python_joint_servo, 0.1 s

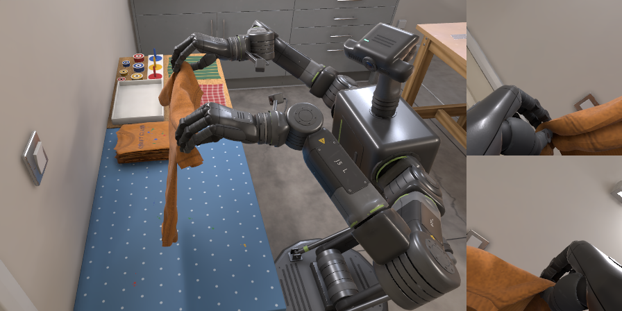R joints 121 41 -77 114 36 -76 71, 561 -111 1272, 79 7 -61, 61 5 79, 0, tips 11 47 122, 17 55 125, 3 56 126, -12 49 122, -27 51 110. L joints 129 52 -86 116 41 -66 71, 560 177 1273, 79 -7 -61, -61 5 -79, 0, tips 15 -45 122, 21 -59 126, 4 -58 124, -12 -52 122, -28 -55 109. Torso joints 220. Base. Camera 565 726 1714, -13 -74 -66, -99 16 2
right.servo_j([2.114, 0.711, -1.337, 1.984, 0.625, -1.330, 1.242])
right.gripper.move(0.000)
right.move_thumb(0.011, 0.047, 0.122)
right.move_index(0.017, 0.055, 0.125)
right.move_middle(0.003, 0.056, 0.126)
right.move_ring(-0.012, 0.049, 0.122)
right.move_little(-0.027, 0.051, 0.110)
left.servo_j([2.253, 0.915, -1.503, 2.018, 0.714, -1.143, 1.236])
left.gripper.move(0.000)
left.move_thumb(0.015, -0.045, 0.122)
left.move_index(0.021, -0.059, 0.126)
left.move_middle(0.004, -0.058, 0.124)
left.move_ring(-0.012, -0.052, 0.122)
left.move_little(-0.028, -0.055, 0.109)
torso.move(0.220)
base.move(0.000, 0.000, 0.000)

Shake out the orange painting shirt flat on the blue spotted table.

right.servo_j([2.105, 0.719, -1.341, 2.010, 0.617, -1.343, 1.258])
right.move_thumb(0.019, 0.072, 0.109)
right.move_index(0.020, 0.036, 0.117)
right.move_middle(0.004, 0.045, 0.121)
left.servo_j([2.239, 0.928, -1.503, 2.047, 0.700, -1.152, 1.252])
left.move_thumb(0.020, -0.070, 0.108)
left.move_index(0.020, -0.039, 0.118)
left.move_middle(0.004, -0.051, 0.121)
left.move_ring(-0.012, -0.053, 0.122)
left.move_little(-0.027, -0.056, 0.109)
torso.move(0.221)
